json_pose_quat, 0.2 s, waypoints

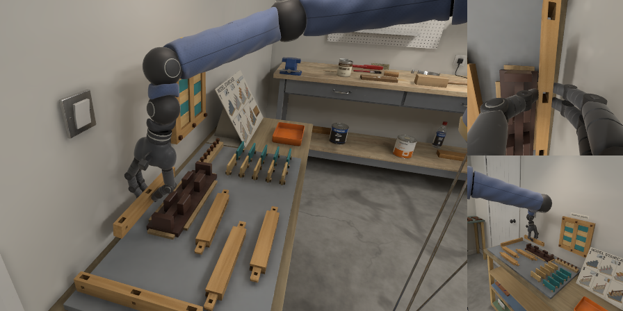R 908 10 132, 25 0 -97, 97 2 25, 18, tips 0 -21 176, 15 19 177, -15 19 177. Base. Camera 492 643 637, 23 -85 -46, -96 -28 4
{"arm": {"position": [0.908, 0.010, 0.132], "rotation": [0.088, 0.694, 0.709, 0.089], "gripper": 0.018, "thumb": [0.000, -0.021, 0.176], "index": [0.015, 0.019, 0.177], "middle": [-0.015, 0.019, 0.177]}, "base": [0.000, 0.000, 0.000]}

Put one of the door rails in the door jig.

{"arm": {"position": [0.889, -0.045, 0.146], "rotation": [0.084, 0.695, 0.709, 0.087], "gripper": 0.003, "thumb": [0.000, 0.002, 0.166], "index": [0.015, 0.003, 0.171], "middle": [-0.015, 0.001, 0.170]}}
